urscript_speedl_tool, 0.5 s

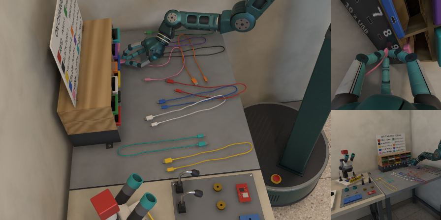R -214 1011 1072, -92 39 -8, -27 -46 85, 10, tips 0 -12 153, 13 8 153, -11 6 153. Base. Camera 1058, -5 78 62, 100 6 0

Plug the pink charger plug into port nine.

speedl(in_tool([0.003, 0.002, 0.008, 0.00, 0.00, 0.01]), a=5)
rq_move(238)
set_thumb([0.000, -0.002, -0.001])
set_index([0.000, 0.000, 0.000])
set_middle([0.000, 0.000, 0.000])
set_base([0.000, 0.000, 0.000])
